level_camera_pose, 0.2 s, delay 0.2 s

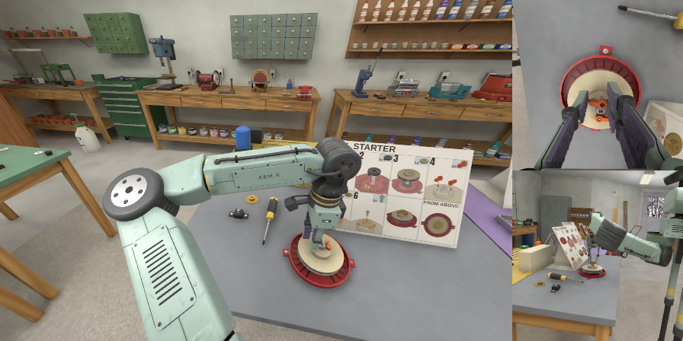R 150 418 299, 0 100 0, 7 0 100, 26. Base. Camera 510, 0 55 83, 100 0 0
R538605325500600500507500600026 B500500500

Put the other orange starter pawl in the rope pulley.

R538607325500600500507500600016
